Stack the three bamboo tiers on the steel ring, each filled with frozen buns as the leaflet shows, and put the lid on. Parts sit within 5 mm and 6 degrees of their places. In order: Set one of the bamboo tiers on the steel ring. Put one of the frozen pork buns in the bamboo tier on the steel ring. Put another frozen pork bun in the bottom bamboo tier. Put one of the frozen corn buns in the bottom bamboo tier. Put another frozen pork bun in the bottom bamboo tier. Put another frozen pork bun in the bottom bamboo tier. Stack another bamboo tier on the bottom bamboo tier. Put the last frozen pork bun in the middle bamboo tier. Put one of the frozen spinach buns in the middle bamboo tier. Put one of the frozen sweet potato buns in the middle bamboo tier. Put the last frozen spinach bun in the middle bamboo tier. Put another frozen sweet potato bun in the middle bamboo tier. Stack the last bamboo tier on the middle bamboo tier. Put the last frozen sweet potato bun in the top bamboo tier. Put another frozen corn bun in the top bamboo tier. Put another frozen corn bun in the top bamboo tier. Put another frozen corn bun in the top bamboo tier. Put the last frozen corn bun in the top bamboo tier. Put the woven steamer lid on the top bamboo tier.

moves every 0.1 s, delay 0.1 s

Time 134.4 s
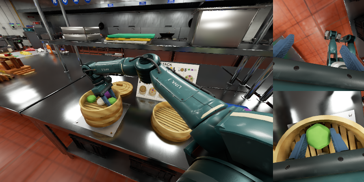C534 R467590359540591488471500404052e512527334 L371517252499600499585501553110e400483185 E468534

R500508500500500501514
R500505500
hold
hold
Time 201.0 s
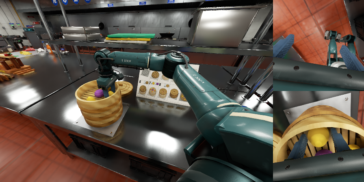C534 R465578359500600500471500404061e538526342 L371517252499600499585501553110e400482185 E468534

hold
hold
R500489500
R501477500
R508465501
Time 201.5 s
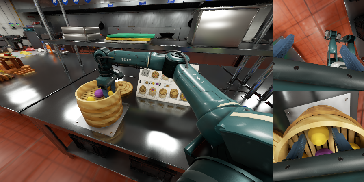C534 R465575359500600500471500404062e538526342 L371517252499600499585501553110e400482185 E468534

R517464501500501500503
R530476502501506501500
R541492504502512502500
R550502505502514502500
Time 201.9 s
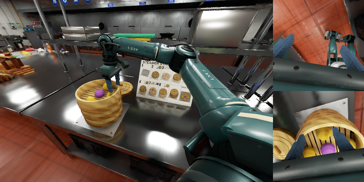C534 R474563360499600501466501406065e544520341 L371517252499600499585501553110e400482185 E468534

R554504505501513502500
R556505504501513501500
R555506504501513501500e552506487
R555506505502513501500
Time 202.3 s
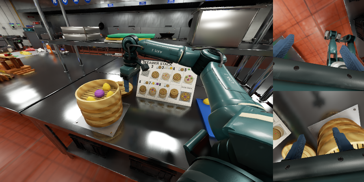C534 R494565362497600504450502413065e567523339 L371517252499600499585501553110e400482185 E468534

R555506505502513502500
R556506504501512502500
R555505504501512501500
R555505505502513501500
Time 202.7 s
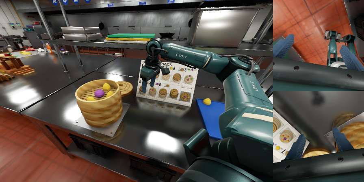C534 R520568364495600507433502426065e588528331 L371517252499600499585501553110e400482185 E468534

R555505505502513501500
R555506505501513501500
R554506504501512502500
R556506505502513502500
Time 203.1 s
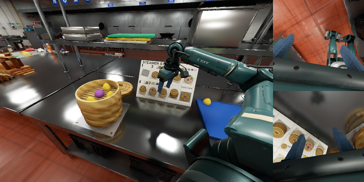C534 R543570366494599511420502440065e603534319 L371517252499600499585501553110e400483185 E468534

R555506505502513501500
R555508507502514501500
R554510509502515502500
R555512510502515502500e513512474
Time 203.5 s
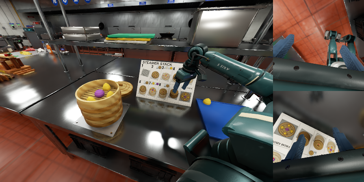C534 R567573368494599515410501457065e614539305 L371517252499600499585501553110e400482185 E468534

R554514511502513501500e509513479
R552516513503512500500
R551517514503512500500
R551519515502512499500
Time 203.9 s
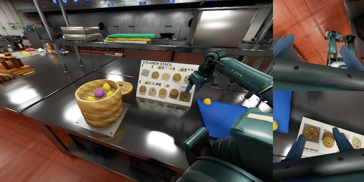C534 R589579373496598519403501475065e618544296 L371517252499600499585501553110e400483185 E468534

R550520517502512499500
R549522518503512500500
R549523518503513500500
R549522519503513500500e497500507
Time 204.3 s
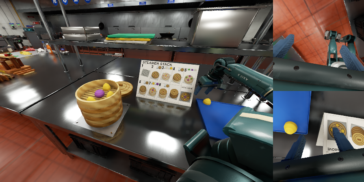C534 R610588380499597523400501492065e619544293 L371517252499600499585501553110e400483185 E468534

R547522519503513499500e495502512
R543520518503512499500e494500513
R537517515503510500500e494496515
R527512512502507500500
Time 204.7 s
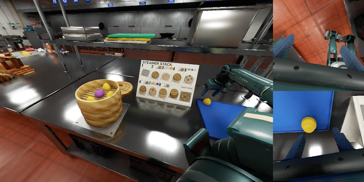C534 R627596386503597525400501508065e618544297 L371517252499600499585501553110e400482185 E468534

R518508509502505499500
R508504505
R503501502501501500500
hold
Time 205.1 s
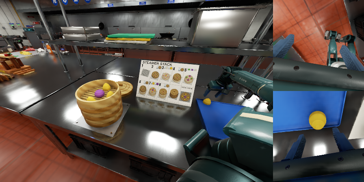C534 R636600389506596527401501516065e616542302 L371517252499600499585501553110e400483185 E468534

hold
R498511499
R497522498499500500500
R498529498
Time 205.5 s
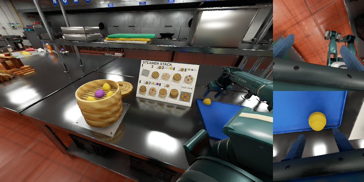C534 R636603389505596527401501516065e616542302 L371517252499600499585501553110e400483185 E468534

R498528500
R499522500
R500514500500500500460
R501507500500500500460
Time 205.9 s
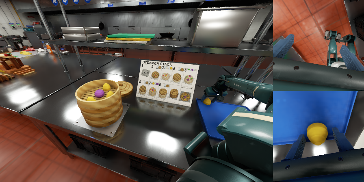C534 R635613389505596526401501516065e615542304 L371517252499600499585501553110e400483185 E468534

R500504500500500500460
R499501500500500500460
R499501500500500500460
R500501500500500500490
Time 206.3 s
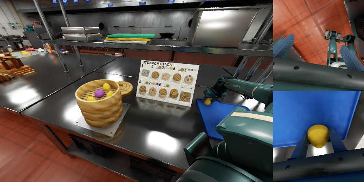C534 R635614389505596527401501516048e614542304 L371517252499600499585501553110e400483185 E468534

R500501500500500500490
R500501500500500500490
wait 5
R500490500
R499478500
R493467497
R485463494500498500500
